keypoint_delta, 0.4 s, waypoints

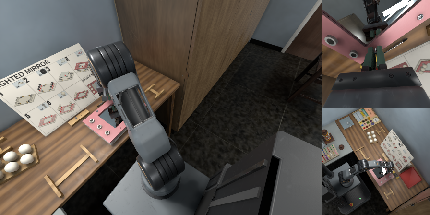R -285 609 542, 0 100 -1, -92 -1 -39, 8. Base. Head -55 53. Camera 1454, 0 80 61, 100 0 0

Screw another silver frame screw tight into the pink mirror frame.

R500505500493500498507500503 E500500
